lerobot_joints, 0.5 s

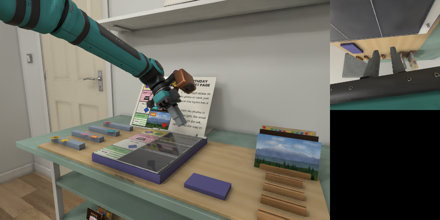R joints 18 11 99 -41 77 96, 661 -344 115, -25 -59 -77, 96 -24 -12, 24. Camera -8 -464 288, 95 26 -19, 26 -97 0
{"j1.pos": 17.9, "j2.pos": 10.6, "j3.pos": 99.4, "j4.pos": -40.8, "j5.pos": 77.5, "j6.pos": 95.6, "grip.pos": 22}

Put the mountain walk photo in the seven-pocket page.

{"j1.pos": 23.9, "j2.pos": 14.9, "j3.pos": 101.5, "j4.pos": -67.8, "j5.pos": 76.5, "j6.pos": 100.4, "grip.pos": 22}
